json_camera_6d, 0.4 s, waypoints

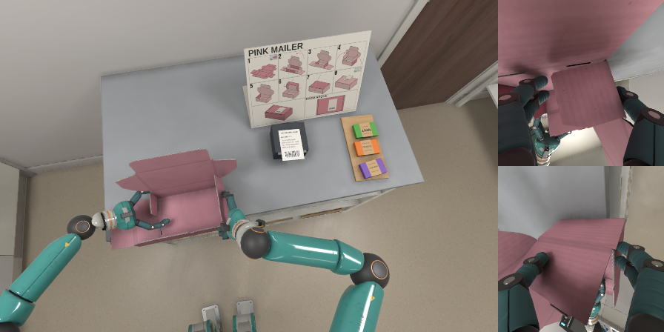R -78 145 890, -40 -17 90, -3 98 17, 100, tips 0 -58 146, 12 59 147, -12 59 147. L -302 135 956, 77 -18 61, -27 -96 6, 95, tips 0 57 146, 12 -55 147, -12 -55 147. Base. Camera 1852, 1 -31 -95
{"right": {"position": [-0.078, 0.145, 0.890], "rotation": [0.917, -0.038, 0.396, -0.034, 0.985, 0.172], "gripper": 0.100, "thumb": [0.000, -0.058, 0.146], "index": [0.012, 0.059, 0.147], "middle": [-0.012, 0.059, 0.147]}, "left": {"position": [-0.302, 0.135, 0.956], "rotation": [-0.578, 0.211, 0.789, -0.272, -0.961, 0.058], "gripper": 0.095, "thumb": [0.000, 0.057, 0.146], "index": [0.012, -0.055, 0.147], "middle": [-0.012, -0.055, 0.147]}, "base": [0.000, 0.000, 0.000]}

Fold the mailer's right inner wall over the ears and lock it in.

{"right": {"position": [-0.089, 0.143, 0.895], "rotation": [0.908, -0.174, 0.380, 0.137, 0.983, 0.122], "gripper": 0.102, "thumb": [0.000, -0.060, 0.146], "index": [0.012, 0.058, 0.147], "middle": [-0.012, 0.058, 0.147]}, "left": {"position": [-0.301, 0.142, 0.969], "rotation": [-0.593, 0.194, 0.782, -0.269, -0.963, 0.036], "gripper": 0.097, "thumb": [0.000, 0.055, 0.146], "index": [0.012, -0.062, 0.146], "middle": [-0.012, -0.056, 0.147]}, "base": [0.001, 0.000, 0.000]}
